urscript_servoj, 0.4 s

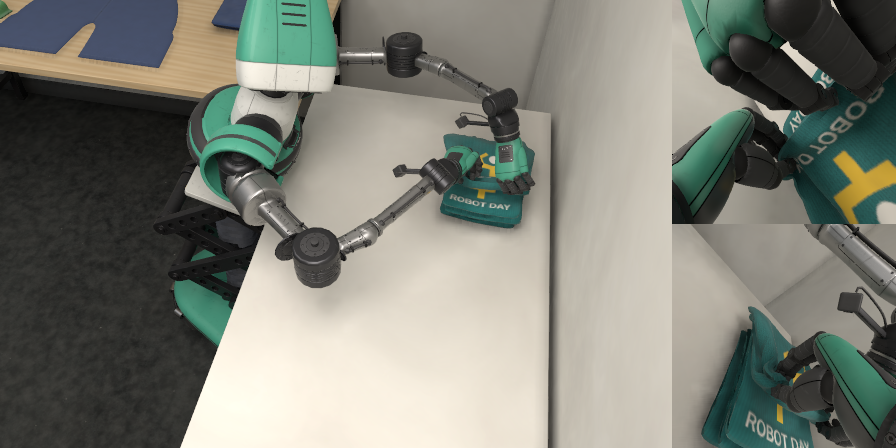R joints 107 48 -85 104 110 -36 -40, 578 -1 100, 32 31 -90, 9 93 35, 2, tips 16 37 125, 22 55 125, 9 53 128, -13 47 122, -28 49 109. L joints 112 14 -83 59 90 -66 -58, 712 -4 98, 48 23 -85, 1 96 27, 1, tips 17 -39 124, 21 -59 124, 5 -52 128, -13 -49 121, -27 -51 109. Torso joints 119. Base. Camera 530 -1213 1268, -14 64 -75, 98 22 0
servoj([1.8594, 0.8296, -1.4869, 1.8105, 1.9118, -0.6361, -0.7045]) # right
rq_move(250) # right
set_thumb([0.016, 0.037, 0.125]) # right
set_index([0.022, 0.055, 0.125]) # right
set_middle([0.009, 0.053, 0.128]) # right
set_ring([-0.013, 0.047, 0.122]) # right
set_little([-0.028, 0.049, 0.109]) # right
servoj([1.9527, 0.2370, -1.4436, 1.0287, 1.5710, -1.1548, -1.0148]) # left
rq_move(252) # left
set_thumb([0.017, -0.039, 0.124]) # left
set_index([0.021, -0.059, 0.124]) # left
set_middle([0.005, -0.052, 0.128]) # left
set_ring([-0.013, -0.049, 0.121]) # left
set_little([-0.027, -0.051, 0.109]) # left
set_torso([0.119])
set_base([0.000, 0.000, 0.0000])

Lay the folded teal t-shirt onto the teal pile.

servoj([1.8510, 0.8603, -1.4950, 1.8163, 1.9592, -0.6246, -0.7535]) # right
rq_move(255) # right
set_thumb([0.019, 0.071, 0.108]) # right
set_index([0.020, 0.041, 0.119]) # right
set_middle([0.005, 0.038, 0.121]) # right
servoj([1.9524, 0.2069, -1.4534, 1.0107, 1.5545, -1.1504, -1.0031]) # left
rq_move(255) # left
set_thumb([0.019, -0.068, 0.109]) # left
set_index([0.020, -0.047, 0.120]) # left
set_middle([0.005, -0.038, 0.121]) # left
